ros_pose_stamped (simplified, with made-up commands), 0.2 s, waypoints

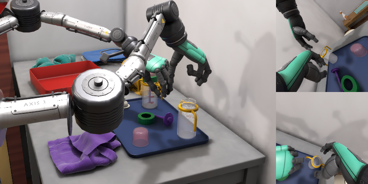R 701 -31 183, -5 18 -98, 98 -16 -8, 69, tips 14 5 124, 24 88 125, 6 88 125, -10 40 65, -21 39 58. L 675 65 112, 33 -19 -92, -36 88 -31, 17, tips 15 -31 124, 24 -63 125, 7 -63 125, -10 -40 65, -21 -39 59. Base. Camera 217 -855 530, 35 86 -38, 93 -38 1
right_pose: {position: {x: 0.7012, y: -0.0314, z: 0.1831}, orientation: {x: -0.762, y: -0.641, z: -0.038, w: 0.086}}
right_gripper: {position: 0.0685}
right_thumb: {thumb_x: 0.0144, thumb_y: 0.0048, thumb_z: 0.1245}
right_index: {index_x: 0.0241, index_y: 0.0882, index_z: 0.1251}
right_middle: {middle_x: 0.0061, middle_y: 0.0884, middle_z: 0.1254}
right_ring: {ring_x: -0.0101, ring_y: 0.0402, ring_z: 0.0650}
right_little: {little_x: -0.0212, little_y: 0.0388, little_z: 0.0580}
left_pose: {position: {x: 0.6747, y: 0.0645, z: 0.1121}, orientation: {x: -0.208, y: 0.959, z: -0.132, w: 0.143}}
left_gripper: {position: 0.0169}
left_thumb: {thumb_x: 0.0153, thumb_y: -0.0312, thumb_z: 0.1239}
left_index: {index_x: 0.0236, index_y: -0.0628, index_z: 0.1252}
left_middle: {middle_x: 0.0066, middle_y: -0.0635, middle_z: 0.1251}
left_ring: {ring_x: -0.0101, ring_y: -0.0405, ring_z: 0.0649}
left_little: {little_x: -0.0213, little_y: -0.0392, little_z: 0.0591}
base: {forward: 0.0000, left: 0.0000, turn_left: 0.000}

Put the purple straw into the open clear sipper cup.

right_pose: {position: {x: 0.6920, y: -0.0264, z: 0.2110}, orientation: {x: -0.716, y: -0.682, z: -0.063, w: 0.136}}
right_gripper: {position: 0.0686}
right_thumb: {thumb_x: 0.0145, thumb_y: 0.0047, thumb_z: 0.1245}
right_index: {index_x: 0.0241, index_y: 0.0884, index_z: 0.1251}
right_middle: {middle_x: 0.0060, middle_y: 0.0886, middle_z: 0.1254}
right_ring: {ring_x: -0.0101, ring_y: 0.0402, ring_z: 0.0661}
right_little: {little_x: -0.0212, little_y: 0.0388, little_z: 0.0600}
left_pose: {position: {x: 0.6840, y: 0.0490, z: 0.0893}, orientation: {x: -0.188, y: 0.966, z: -0.069, w: 0.164}}
left_gripper: {position: 0.0188}
left_thumb: {thumb_x: 0.0154, thumb_y: -0.0302, thumb_z: 0.1239}
left_index: {index_x: 0.0244, index_y: -0.0645, index_z: 0.1254}
left_middle: {middle_x: 0.0066, middle_y: -0.0638, middle_z: 0.1253}
left_ring: {ring_x: -0.0102, ring_y: -0.0398, ring_z: 0.0657}
left_little: {little_x: -0.0210, little_y: -0.0384, little_z: 0.0597}
